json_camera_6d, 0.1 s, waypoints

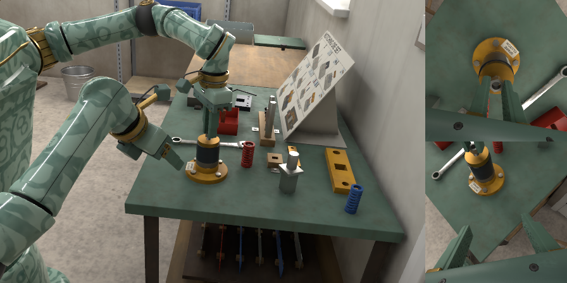R -103 30 772, 34 46 82, 78 35 -52, 74. L -7 -27 911, -6 87 49, -45 -46 77, 18. Base. Camera 535, 7 -88 -48
{"right": {"position": [-0.103, 0.030, 0.772], "rotation": [0.524, -0.818, 0.236, 0.780, 0.350, -0.519], "gripper": 0.074}, "left": {"position": [-0.007, -0.027, 0.911], "rotation": [-0.892, 0.170, -0.419, -0.448, -0.459, 0.767], "gripper": 0.018}, "base": [0.000, 0.000, 0.000]}

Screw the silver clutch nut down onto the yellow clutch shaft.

{"right": {"position": [-0.103, 0.029, 0.772], "rotation": [0.519, -0.821, 0.237, 0.784, 0.346, -0.516], "gripper": 0.074}, "left": {"position": [-0.006, -0.032, 0.909], "rotation": [-0.894, 0.167, -0.415, -0.443, -0.464, 0.767], "gripper": 0.000}, "base": [0.000, 0.000, 0.000]}
